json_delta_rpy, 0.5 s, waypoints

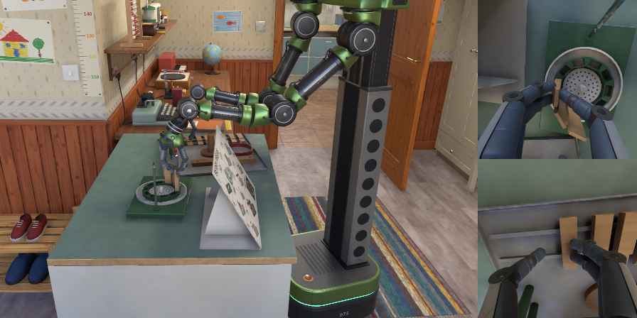R 635 -366 42, 0 0 -100, -100 7 0, 36, tips 0 -27 146, 12 27 147, -12 26 146. L 773 182 119, -4 22 -98, 96 -27 -10, 3, tips 0 9 144, 12 -11 146, -12 -11 146. Base. Camera 993 1627 790, -28 -88 -39, -95 30 2

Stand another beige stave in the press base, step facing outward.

{"right": {"position": {"x": -9.7, "y": -1.6, "z": 4.2}, "rotation": {"roll": 0.3, "pitch": -0.4, "yaw": 0.5}, "grip": 0.28, "thumb": {"thumb_x": 0.0, "thumb_y": 0.1, "thumb_z": 0.0}, "index": {"index_x": 0.0, "index_y": -3.0, "index_z": 0.0}, "middle": {"middle_x": 0.0, "middle_y": -0.3, "middle_z": 0.1}}, "left": {"position": {"x": 0.5, "y": -0.3, "z": -0.5}, "grip": 0.00, "thumb": {"thumb_x": 0.0, "thumb_y": -21.3, "thumb_z": -11.2}, "index": {"index_x": 0.0, "index_y": 21.7, "index_z": -11.8}, "middle": {"middle_x": 0.0, "middle_y": 20.7, "middle_z": -10.8}}}
